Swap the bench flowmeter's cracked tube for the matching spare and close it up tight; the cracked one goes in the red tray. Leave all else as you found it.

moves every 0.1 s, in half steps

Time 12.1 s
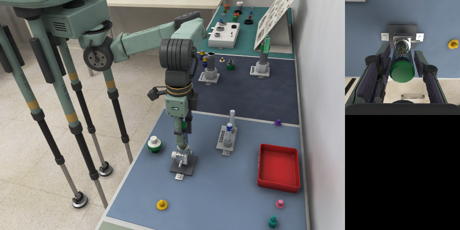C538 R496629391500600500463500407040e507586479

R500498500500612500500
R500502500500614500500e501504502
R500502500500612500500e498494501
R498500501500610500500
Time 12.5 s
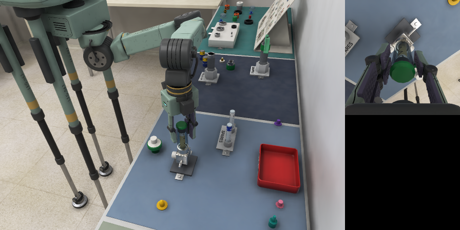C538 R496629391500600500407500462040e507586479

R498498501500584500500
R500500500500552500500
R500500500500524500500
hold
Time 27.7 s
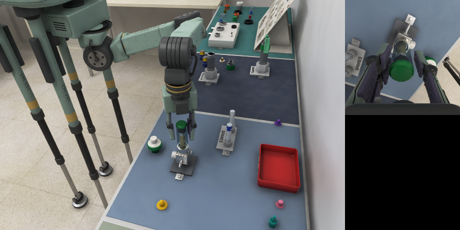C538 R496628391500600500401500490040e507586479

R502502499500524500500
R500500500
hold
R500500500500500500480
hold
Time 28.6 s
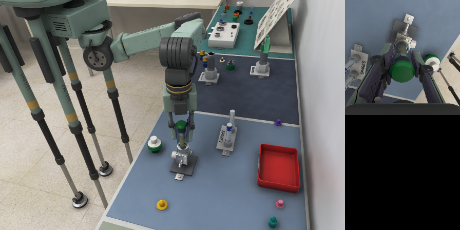C538 R496628391500600500400500496030e507587479

hold
hold
R500500500500458500500
R500500500500416500500
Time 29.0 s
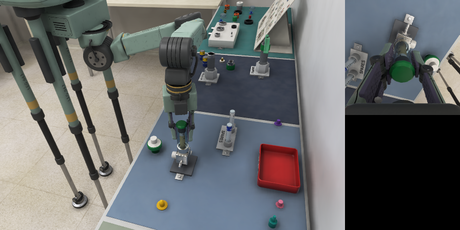C538 R496628391500600500401500487030e507586479

R500500500500394500500
R500500500500394500500
R500500500500394500500
R500500500500392500500
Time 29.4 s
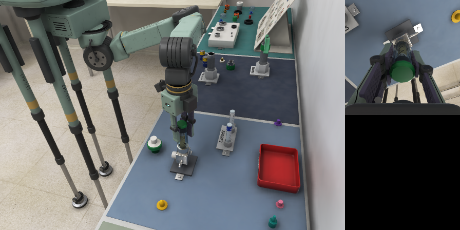C538 R496628391500600500436500423030e506582480

R500500500500392500500e489466505
R500500500500394500500
R500498500500392500500e496490501
R500498500500390500500
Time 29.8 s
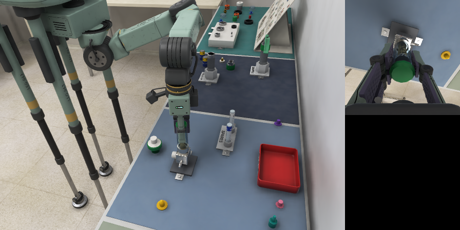C538 R496628391500600500507500400030e504576481

R500498500500392500500e498496501
R500496500500392500500e503504500
R500496500500394500500
R500496500500400500500e498496501
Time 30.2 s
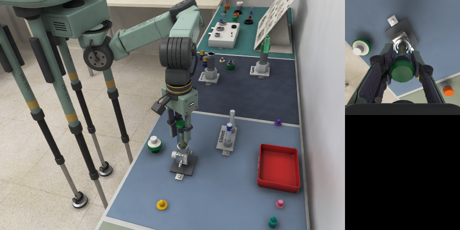C538 R496628391500600500574500433030e504576481

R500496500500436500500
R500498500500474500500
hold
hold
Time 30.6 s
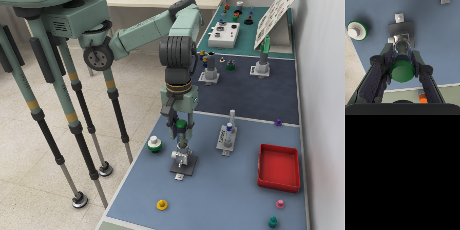C538 R496628391500600500590500457030e504575481

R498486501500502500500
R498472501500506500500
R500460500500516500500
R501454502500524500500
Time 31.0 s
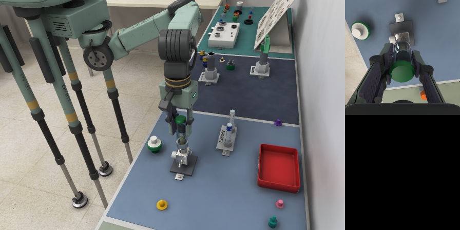C538 R496624391500600500589500454031e503574481

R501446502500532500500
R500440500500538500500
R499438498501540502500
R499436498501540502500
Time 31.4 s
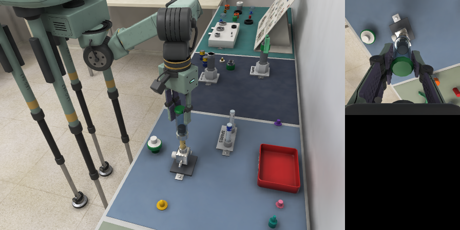C538 R496612391500600500575500434031e501571479

R499440498500540500500
R497444495499540498500
R484464482500538500500
R473482465500538500500
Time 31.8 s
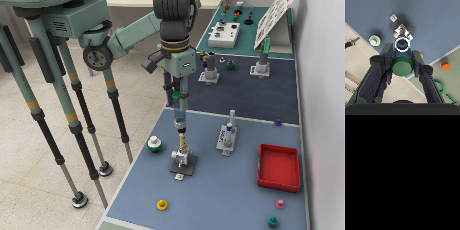C538 R495600391500600500554500416030e500569475

R463498455500540500500
R459502453500540500500
R458504451500540500500
R458506449499540498500
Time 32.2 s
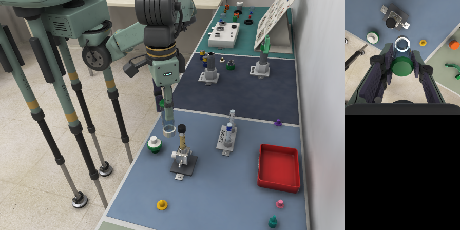C538 R487600380499600500524500403030e497570464

R463516455499540498500
R468526462500540500500
R475542471500540500500
R483554480498538501500
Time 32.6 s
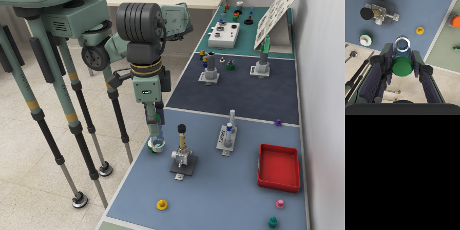C538 R480605372500600501496501400030e496573456

R490568490498540501500
R497578495500540500500
R499584498500540500500
R500588500500540500500
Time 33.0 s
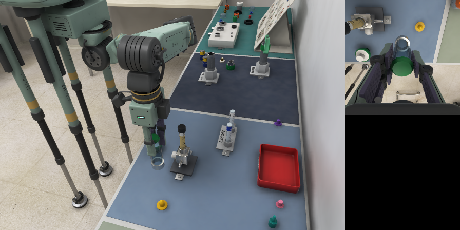C538 R479618371500600500471500404030e499582455

R500588500500540500500
R500586500500538500500
R500578500500534500500
R500564500500528500500
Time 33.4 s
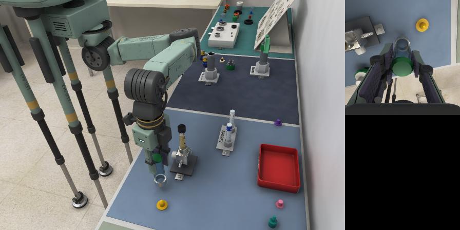C538 R479638371500600500443500418030e502592456

R500550500498518501500
R500534500
R498524501
hold
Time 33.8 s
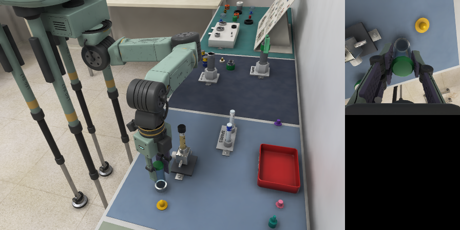C538 R479643370500600499437499422031e503596457

R500522503503500500500
hold
R501516502
R501510502
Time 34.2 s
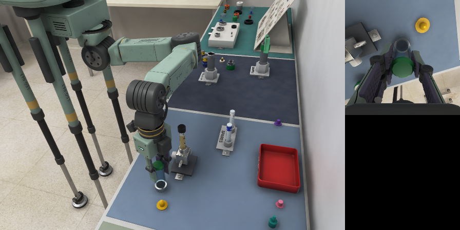C538 R479644370501600499437499423030e503596457

R501502502503500500517
hold
R500500500
hold
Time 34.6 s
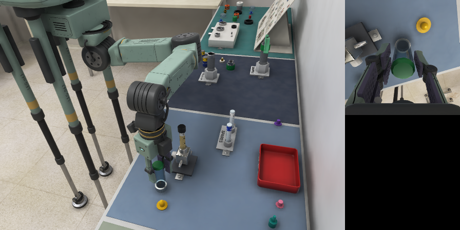C538 R479644371500600500437500423040e503596457

hold
hold
R500496500
R500478500
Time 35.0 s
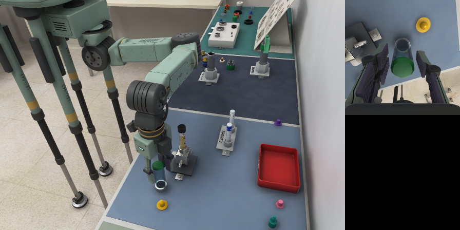C538 R479643370500600500437500423047e503595456

R500454500
R501428502
R502412506497500500500e487434509
R510408515491500491500e490424531
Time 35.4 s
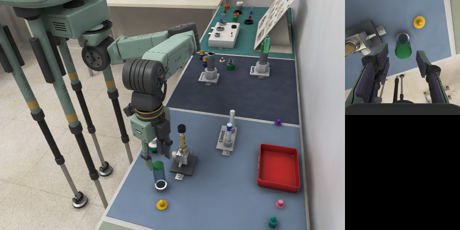C538 R479631371500600499437500423047e501587457

R521414529486502483500
R532434548482502478500
R541452564481502477500e519482592
R546474575482502478500e523502601
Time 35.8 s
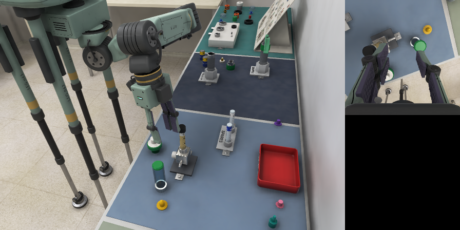C538 R486615382516598485436499424047e503577471

R548492574486502483500e519510599
R540500560491500487500e514512581
R527502542494500492500
R512502521
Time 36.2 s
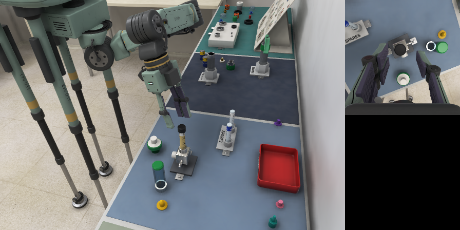C538 R493615393524595478435499424047e506580488

hold
R500500500502500499500
R500500500
R502504499
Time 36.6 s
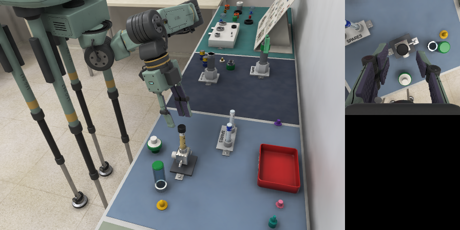C538 R493615394525595479435500424047e506580489

R507524495
R512546489
R515554487
R512546489500500500469
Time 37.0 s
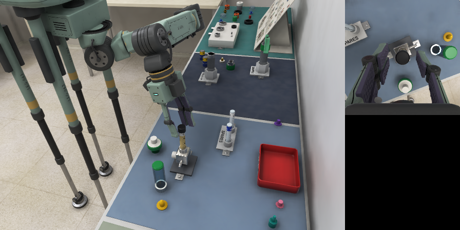C538 R495622392525595479435500424047e507583489

R507528493
hold
hold
hold
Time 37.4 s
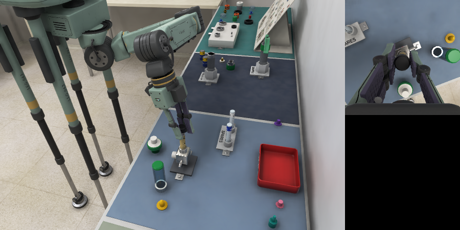C538 R496626391525595479435500424022e507585488

hold
hold
R500476500
R502454503500500500494
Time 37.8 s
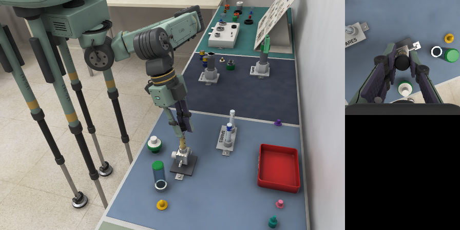C538 R496623391525595479435500424021e507584488

R513442511
R525448521
R549470541
R570490556
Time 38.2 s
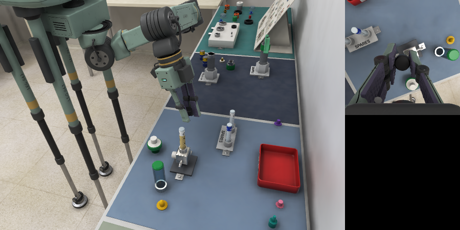C538 R501614395525595479435500424021e506581493

R581506565
R583510568
R584518570
R583524568
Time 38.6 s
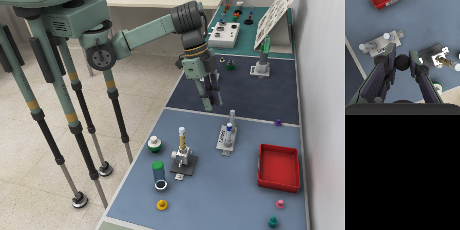C538 R520617411525595479435500424021e506586508

R580532568e494540561
R577538563e493544556
R568550557
R554556545
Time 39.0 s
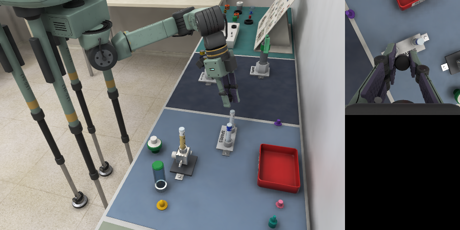C538 R535626424525595479435500424021e505595520

R533556528
R515546511
R504528502
R500510500
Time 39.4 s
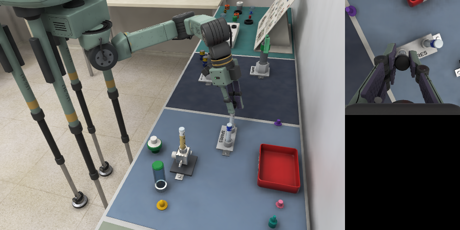C538 R539634426525595479435500424021e504600524

hold
hold
R500514500
R500528500
R500532500
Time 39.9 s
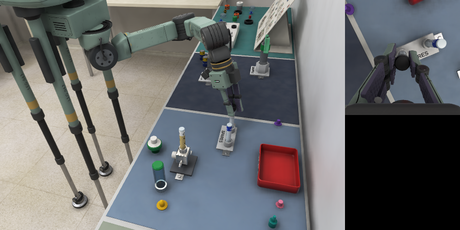C538 R539637426525595479435500424021e504602524

R500526500
R498516501
R500506500
hold
hold
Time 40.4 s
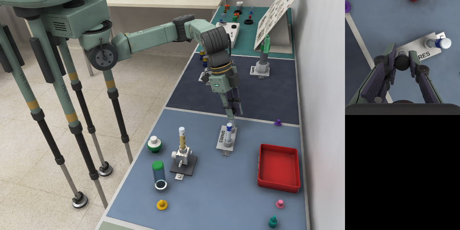C538 R539640426525595479435500424021e504603525

R500500500498500501519
hold
hold
hold
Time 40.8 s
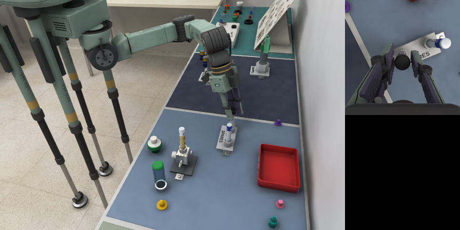C538 R539640426524595478435499424032e504604525

hold
hold
R497486502
R495462506
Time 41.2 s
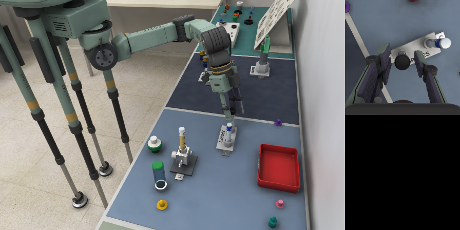C538 R538640426524595478435499424040e504603525

R483438504499502498500
R468428500497502495500
R446434490491504491500e493476507
R424450473486508488500e494488509
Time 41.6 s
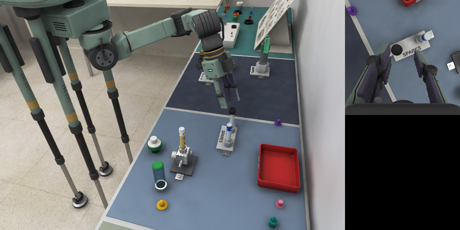C538 R532626426528593475434500425040e502597526

R406466461484512484500e498496504
R397470453483514483500e502496496
R397476448480514482500
R402484442480512482500
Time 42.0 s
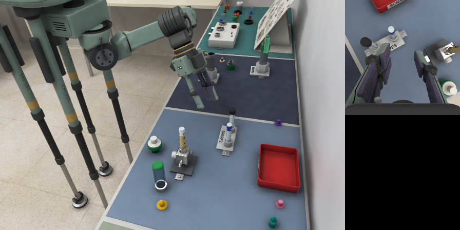C538 R512619417536585462428499431040e503596526

R405492433480512482500
R413502427481512484500
R430508432482512486500e518500443
R446508445486510488500
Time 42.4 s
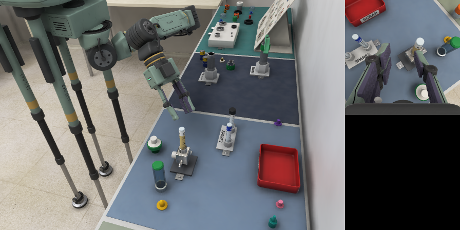C538 R494619403542574448422500437040e506593515

R468506466491506494500
R485502486496504498500
hold
hold
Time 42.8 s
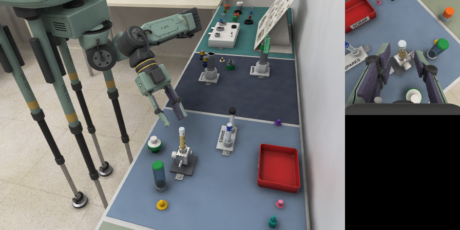C538 R490620399543571444420500440040e507593511

hold
R507512493
R514524482
R521538475
